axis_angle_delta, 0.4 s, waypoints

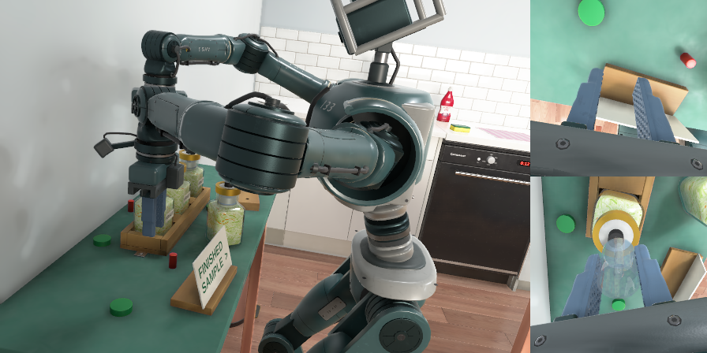R 470 58 230, -1 -1 -100, -93 -37 1, 31. L 393 273 151, 0 0 -100, 0 -100 0, 30. Base. Camera 145 936 485, 9 -95 -31, -98 -13 11

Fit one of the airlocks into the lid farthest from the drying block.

right position: 0.2 0.3 -0.5; rotation: 0.59 -0.80 -0.11 0.3; gripper: 2.1
left position: 0.0 0.0 0.0
base: 0.0 0.0 0.0
